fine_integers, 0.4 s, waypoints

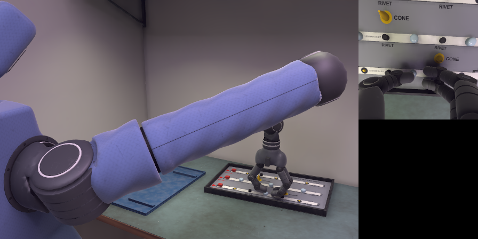R 808 -463 22, 0 1 -100, -3 -100 -1, 16, tips 0 -20 157, 15 19 161, -15 19 160. Base. Camera -411 -719 635, 86 44 -26, 44 -90 -3
80755,-46311,2203,-31355,543,54,1635,0,-1974,15684,1517,1934,16062,-1517,1887,15996,0,0,0

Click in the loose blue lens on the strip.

80667,-46132,403,-31379,553,40,1690,0,-2136,15951,1517,1946,16054,-1517,1805,16031,0,-29,-2
